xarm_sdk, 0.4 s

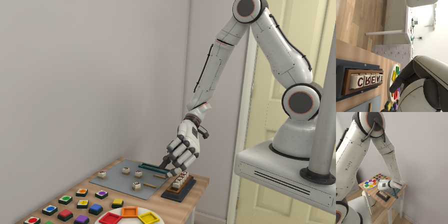R 393 281 878, 32 65 -69, -90 44 0, 26, tips 22 34 177, 21 100 178, 9 62 105, -14 57 94, -30 55 84. Base. Camera -256 968 1326, 67 -70 -24, -71 -70 6
arm.set_servo_cartesian([393.0, 280.6, 878.5, -179.9, 46.5, -116.0])
arm.set_gripper_position(162)
arm.move_thumb(21.6, 33.7, 176.7)
arm.move_index(21.3, 100.3, 177.9)
arm.move_middle(9.0, 61.7, 104.9)
arm.move_ring(-14.1, 57.2, 93.5)
arm.move_little(-30.5, 55.4, 84.2)
base.move(0.0, 0.0, 0.0)

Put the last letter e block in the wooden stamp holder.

arm.set_servo_cartesian([407.1, 306.0, 878.8, -180.2, 46.7, -133.2])
arm.set_gripper_position(161)
arm.move_thumb(21.9, 34.1, 176.8)
arm.move_index(21.1, 99.5, 177.8)
arm.move_middle(8.9, 61.9, 105.3)
arm.move_ring(-14.2, 56.6, 93.4)
arm.move_little(-30.1, 55.4, 84.2)
base.move(0.0, 0.1, 0.0)
